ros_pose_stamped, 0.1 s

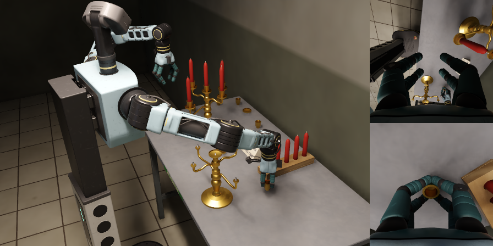R 543 -311 802, 0 0 -100, 69 72 0, 0, tips 20 -5 130, 19 7 130, -19 7 130, -19 -9 130. L 382 217 1140, 0 0 -100, 100 2 0, 32, tips 18 24 131, 19 -24 131, -19 -24 131, -19 24 131. Base. Camera -322 -1250 1828, 41 77 -50, 86 -50 -7
right_pose: {position: {x: 0.5426, y: -0.3111, z: 0.8023}, orientation: {x: 0.372, y: 0.928, z: 0.000, w: 0.000}}
right_gripper: {position: 0.0000}
right_thumb: {thumb_x: 0.0196, thumb_y: -0.0053, thumb_z: 0.1301}
right_index: {index_x: 0.0186, index_y: 0.0067, index_z: 0.1301}
right_middle: {middle_x: -0.0186, middle_y: 0.0074, middle_z: 0.1301}
right_ring: {ring_x: -0.0186, ring_y: -0.0086, ring_z: 0.1299}
left_pose: {position: {x: 0.3819, y: 0.2173, z: 1.1398}, orientation: {x: -0.701, y: -0.713, z: 0.001, w: 0.001}}
left_gripper: {position: 0.0319}
left_thumb: {thumb_x: 0.0183, thumb_y: 0.0239, thumb_z: 0.1312}
left_index: {index_x: 0.0186, index_y: -0.0243, index_z: 0.1312}
left_middle: {middle_x: -0.0186, middle_y: -0.0241, middle_z: 0.1310}
left_ring: {ring_x: -0.0186, ring_y: 0.0242, ring_z: 0.1312}
base: {forward: 0.0000, left: 0.0000, turn_left: 0.000}

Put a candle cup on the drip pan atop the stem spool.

right_pose: {position: {x: 0.5403, y: -0.3101, z: 0.8603}, orientation: {x: 0.257, y: 0.966, z: 0.000, w: 0.000}}
right_thumb: {thumb_x: 0.0189, thumb_y: 0.0026, thumb_z: 0.1264}
right_index: {index_x: 0.0186, index_y: -0.0066, index_z: 0.1237}
right_middle: {middle_x: -0.0186, middle_y: -0.0065, middle_z: 0.1237}
right_ring: {ring_x: -0.0186, ring_y: 0.0036, ring_z: 0.1242}
left_pose: {position: {x: 0.3816, y: 0.2173, z: 1.1400}, orientation: {x: -0.701, y: -0.713, z: 0.001, w: 0.001}}
left_gripper: {position: 0.0321}
left_thumb: {thumb_x: 0.0185, thumb_y: 0.0244, thumb_z: 0.1309}
left_index: {index_x: 0.0186, index_y: -0.0245, index_z: 0.1315}
left_middle: {middle_x: -0.0186, middle_y: -0.0248, middle_z: 0.1311}
left_ring: {ring_x: -0.0186, ring_y: 0.0245, ring_z: 0.1308}
base: {forward: 0.0002, left: 0.0001, turn_left: 0.000}
